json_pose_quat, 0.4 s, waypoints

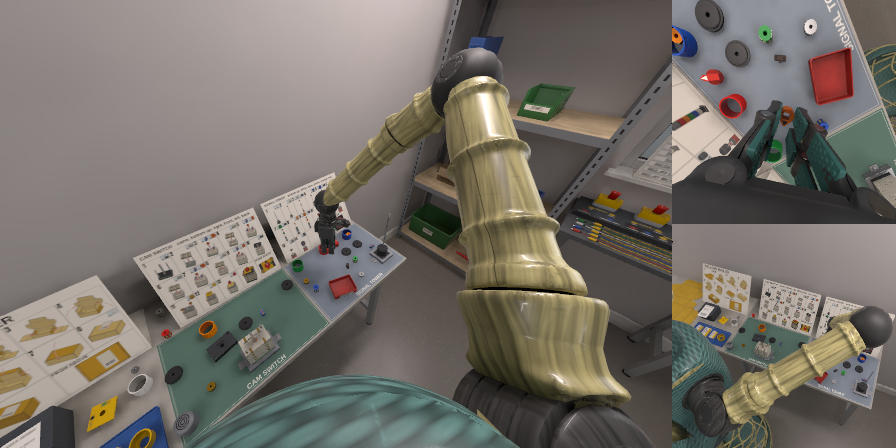R 725 -227 151, 0 0 -100, -86 51 0, 17. Base. Camera 129 -31 837, 70 -27 -66, -36 -93 0
{"arm": {"position": [0.725, -0.227, 0.151], "rotation": [0.001, 0.496, -0.868, 0.000], "gripper": 0.017}, "base": [0.000, 0.000, 0.000]}

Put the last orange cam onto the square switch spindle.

{"arm": {"position": [0.640, -0.086, 0.170], "rotation": [0.004, 0.372, -0.928, -0.003], "gripper": 0.009}}
